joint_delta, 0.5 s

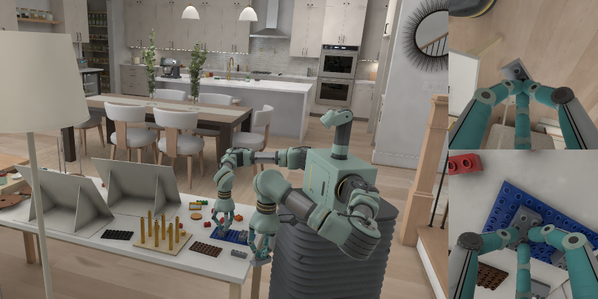R joints 83 32 -88 105 -128 107 69, 466 -122 39, -4 3 -100, -86 51 4, 15, tips 0 -15 145, 14 8 144, -13 8 144. L joints 97 58 -76 104 -135 139 103, 453 340 210, 0 0 -100, -32 95 0, 0, tips 0 7 147, 6 -5 147, -6 -5 147. Torso joints 207. Base. Camera 798 1227 833, -22 -93 -29, -98 21 5

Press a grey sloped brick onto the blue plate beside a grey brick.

R507498492522482506522485t500505498i492495497m507496497 L502501500502500502500500t500490495i488508492m511507493 B500500500
